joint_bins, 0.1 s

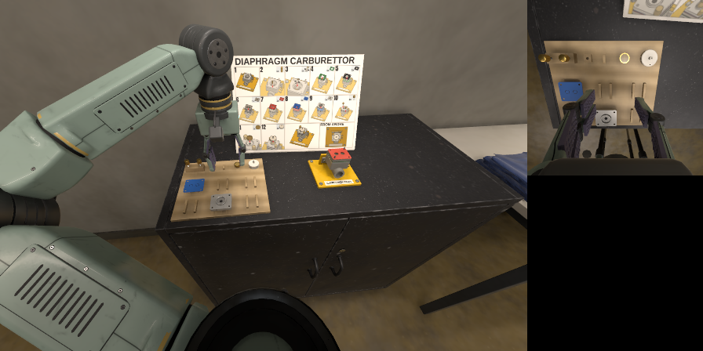R joints -73 108 65 111 64 105 129, 621 89 97, 1 0 -100, 8 -100 1, 64. Torso joints 591. Camera 237 -1 423, 71 -1 -71, -2 -100 0

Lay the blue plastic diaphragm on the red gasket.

117 128 131 127 129 126 141 135 129
